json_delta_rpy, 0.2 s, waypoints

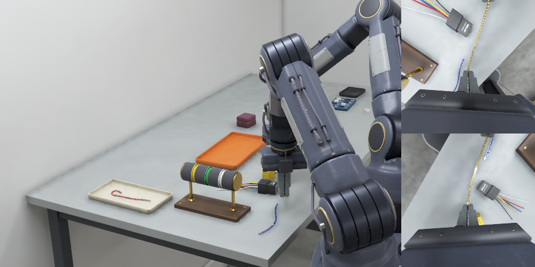R 393 -359 906, -2 8 -100, 79 61 3, 2. L 341 -212 904, 2 -8 -100, -88 -47 2, 2. Base. Camera -175 1271 1654, 42 -84 -35, -90 -44 -4

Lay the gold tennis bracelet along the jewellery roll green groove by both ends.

{"right": {"position": {"x": 17.4, "y": 21.7, "z": 52.5}, "rotation": {"roll": 7.9, "pitch": 4.1, "yaw": -12.7}, "grip": 0.00}, "left": {"position": {"x": 37.3, "y": 29.6, "z": 52.0}, "rotation": {"roll": -8.3, "pitch": -2.8, "yaw": -9.8}, "grip": 0.00}, "base": {"forward": 0.1, "left": -0.2, "turn_left": 0.0}}
